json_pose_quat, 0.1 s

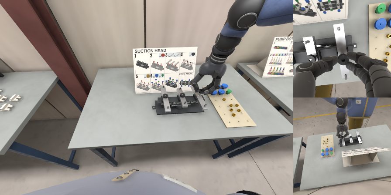R 600 -228 151, 0 -1 -100, 3 -100 1, 19, tips 0 -21 176, 15 21 177, -15 21 178. Base. Camera 132 6 576, 65 11 -75, 16 -99 0
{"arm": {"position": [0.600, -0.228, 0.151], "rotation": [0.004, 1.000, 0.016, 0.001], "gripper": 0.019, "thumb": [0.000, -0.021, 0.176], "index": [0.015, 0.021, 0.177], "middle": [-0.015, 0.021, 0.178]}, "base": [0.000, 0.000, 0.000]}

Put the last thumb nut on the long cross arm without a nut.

{"arm": {"position": [0.601, -0.227, 0.149], "rotation": [0.004, 1.000, 0.015, 0.001], "gripper": 0.004, "thumb": [0.000, -0.012, 0.173], "index": [0.015, 0.014, 0.175], "middle": [-0.015, 0.013, 0.176]}}
